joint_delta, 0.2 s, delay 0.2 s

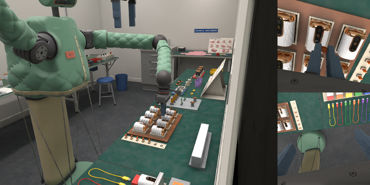R joints -19 132 31 105 129 -85 32, 675 -401 616, 0 0 -100, 0 -100 0, 110. L joints 86 28 -105 104 -98 74 -107, 713 5 112, 0 -1 -100, -8 -100 1, 11. Torso joints 738. Camera 958 -1063 624, -33 89 -33, 94 34 -3

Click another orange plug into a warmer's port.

R500499500499500500499500 L494577487523486487450489
